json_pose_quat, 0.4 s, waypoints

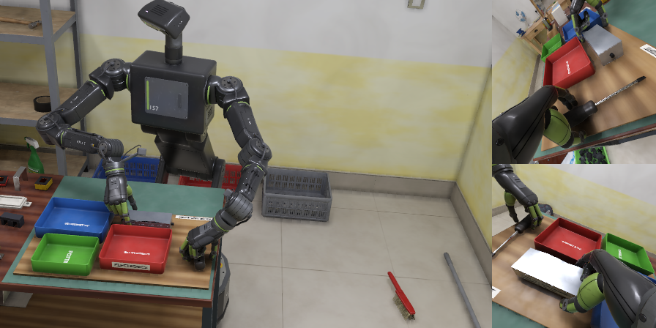R 514 30 53, -8 34 -94, 98 19 -1, 47, tips 15 5 125, 15 89 126, 6 43 75, -10 40 66, -21 39 59. L 610 287 27, -5 0 -100, -32 95 2, 52, tips 15 -13 124, 24 -80 125, 6 -80 125, -10 -40 66, -21 -39 60. Base. Camera 1926 640 1165, -85 -15 -51, -22 97 7
{"right": {"position": [0.514, 0.030, 0.053], "rotation": [0.142, -0.627, -0.758, -0.109], "gripper": 0.047, "thumb": [0.015, 0.005, 0.125], "index": [0.015, 0.089, 0.126], "middle": [0.006, 0.043, 0.075], "ring": [-0.010, 0.040, 0.066], "little": [-0.021, 0.039, 0.059]}, "left": {"position": [0.610, 0.287, 0.027], "rotation": [0.026, 0.165, -0.986, -0.004], "gripper": 0.052, "thumb": [0.015, -0.013, 0.124], "index": [0.024, -0.080, 0.125], "middle": [0.006, -0.080, 0.125], "ring": [-0.010, -0.040, 0.066], "little": [-0.021, -0.039, 0.060]}, "base": [0.000, 0.000, 0.000]}

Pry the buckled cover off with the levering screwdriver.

{"right": {"position": [0.513, 0.030, 0.047], "gripper": 0.046, "thumb": [0.015, 0.005, 0.124], "little": [-0.022, 0.039, 0.059]}, "left": {"position": [0.610, 0.286, 0.024], "rotation": [0.025, 0.165, -0.986, -0.004], "index": [0.024, -0.081, 0.125], "middle": [0.007, -0.080, 0.125], "ring": [-0.010, -0.040, 0.067], "little": [-0.022, -0.039, 0.059]}}
